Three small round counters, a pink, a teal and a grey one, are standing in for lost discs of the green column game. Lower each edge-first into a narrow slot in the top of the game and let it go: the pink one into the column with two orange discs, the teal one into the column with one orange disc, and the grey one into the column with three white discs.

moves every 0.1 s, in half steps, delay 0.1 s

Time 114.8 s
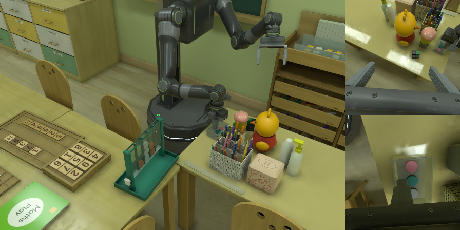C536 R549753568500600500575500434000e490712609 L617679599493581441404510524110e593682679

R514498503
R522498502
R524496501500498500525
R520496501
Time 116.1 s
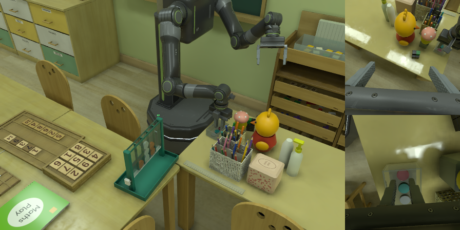C536 R555753569500600500576500435025e496712609 L617679599493581441404510524110e593682679

R502512499
R501512502499500498503
hold
R502500506
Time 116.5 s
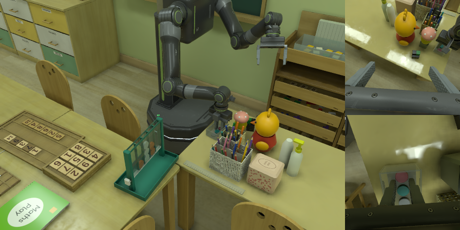C536 R555756568501600500575500434025e496713610 L617679599493581441404510524110e593682679

R506498509
R509498511
R512498513
R512498514
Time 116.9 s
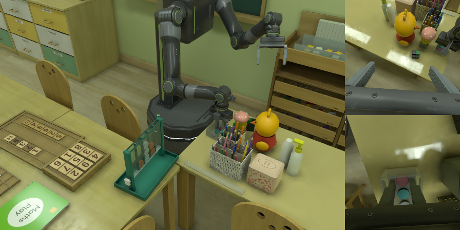C536 R557756570501600500575499434028e497713611 L617679599493581441404510524110e593682679

R510498513
R506498510
hold
hold
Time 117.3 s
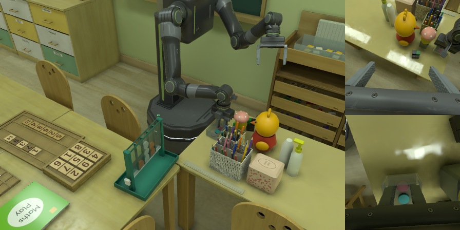C536 R559756572501600500575499434028e499714613 L617679599493581441404510524110e593682679

hold
R499498503500500500472
hold
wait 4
R501494502
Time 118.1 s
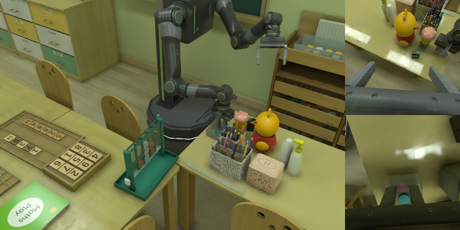C536 R559756572501600500575499434024e499714613 L617679599493581441404510524110e593682679

R501486502
R500472500
R498456501
R499440498501496497500
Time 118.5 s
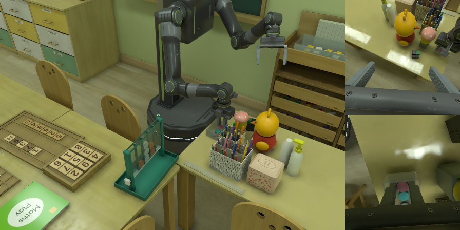C536 R559752572501600500575499434024e499714612 L617679599493581441404510524110e593682679

R499428492503492490500
R490422480503486481500
R477422470507480474500
R463422463511480474500
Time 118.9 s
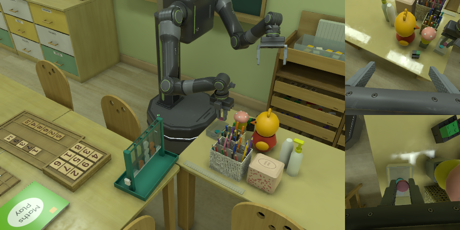C536 R557736569511599502580493440024e494708603 L617679599493581441404510524110e593682679

R451422459515486474500
R444426458523496476500
R440430458527504476500
R439438460526512479500
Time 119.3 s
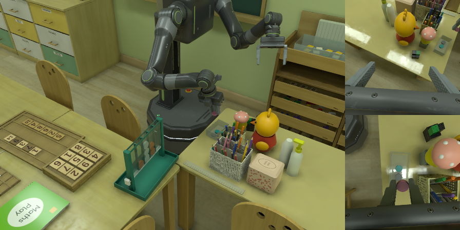C536 R546720559529594517582485445024e472689588 L617679599493581441404510524110e593682679

R442446463527518481500
R448452467527520481500
R450456468525522481500
R452460468524524484500
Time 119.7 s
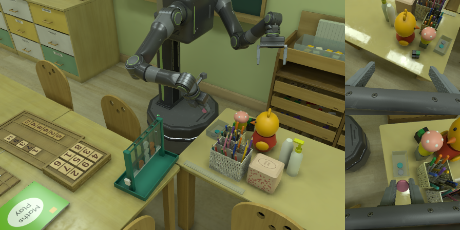C536 R534708550546584530571486431024e456669583 L617679599493581441404510524110e593682679

R453462469522526485500
R454464471521526483500
R453466469518526482500
R453468469518526482500
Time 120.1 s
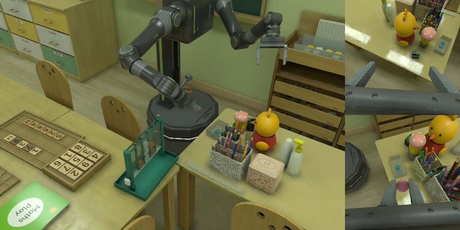C536 R523701543562571532554491417024e447656584 L617679599493581441404510524110e593682679

R451468470518528482500
R450468468516528481500
R450470468513528480500
R450472468513528478500
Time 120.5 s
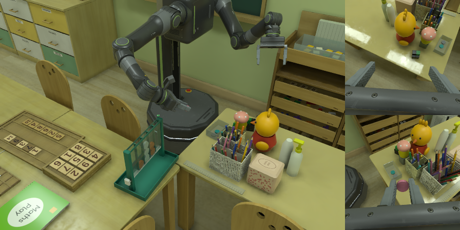C536 R513694535578558526534496406024e442648586 L617679599493581441404510524110e593682679

R449474469510528477500
R449474469508528477500
R449476469505528476500
R449478471503528475500
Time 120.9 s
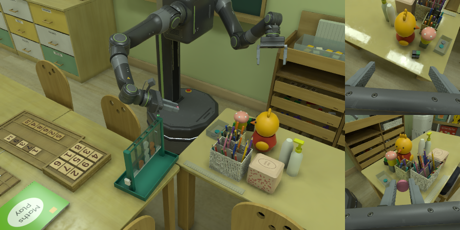C536 R501689526590541511513499401024e438644589 L617679599493581441404510524110e593682679

R449482471501530476500
R449484471497530477500
R447486472495530476500
R446490472495530476500
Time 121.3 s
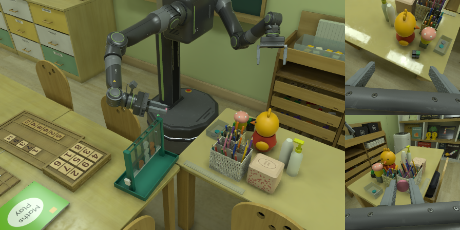C536 R490686519596524490490498401024e434644592 L617679599493581441404510524110e593682679

R446494474495530478500
R448500478494530481500
R448508482492532481500
R452514487496530484500
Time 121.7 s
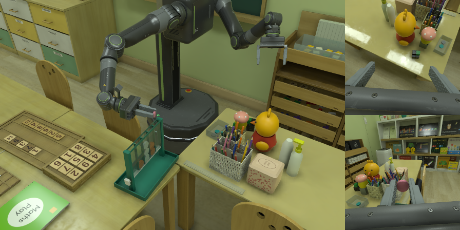C536 R477686512594508466467498406024e430648596 L617679599493581441404510524110e593682679

R460520492498524490500
R473518498500518494500
R484514502500512496500
R493506505
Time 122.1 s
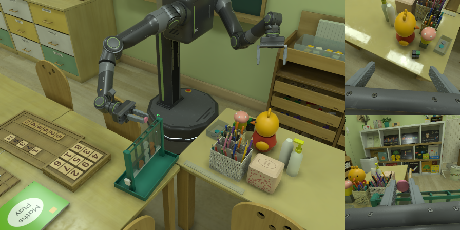C536 R470690510587501451451500413024e427652600 L617679599493581441404510524110e593682679

hold
R502496504500500500500
hold
hold
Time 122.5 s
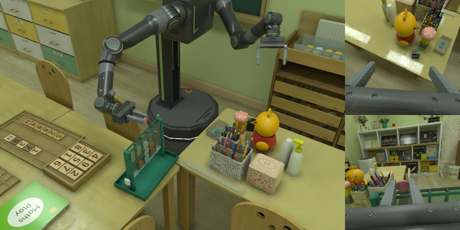C536 R469691510587500450450500413024e427653601 L617679599493581441404510524110e593682679

hold
hold
R502496506
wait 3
R509496496
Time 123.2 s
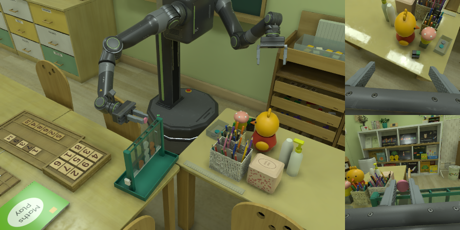C536 R469691511587500450450500413024e427653601 L617679599493581441404510524110e593682679

R522500491
R522510491
R517516493
R508516499
